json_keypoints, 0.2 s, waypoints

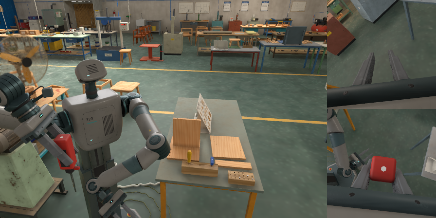R 602 -268 785, 29 41 -86, 82 -57 0, 42. L 621 -81 324, 79 33 -52, 18 -93 -32, 36. Base. Camera 1235 -365 1220, -73 53 -44, 59 81 -1
{"right": {"points": [567.1, -317.2, 889.0, 576.4, -250.0, 785.3, 627.0, -285.5, 785.2]}, "left": {"points": [526.2, -120.8, 385.9, 625.8, -106.8, 314.7, 615.6, -54.8, 332.6]}, "base": [0.0, 0.0, 0.000]}

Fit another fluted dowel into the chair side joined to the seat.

{"right": {"points": [567.9, -317.7, 889.0, 580.7, -252.9, 785.5, 623.1, -282.5, 785.2]}, "left": {"points": [572.2, -88.9, 372.5, 646.4, -72.5, 275.5, 646.0, -22.2, 299.8]}, "base": [0.3, -0.1, 0.000]}
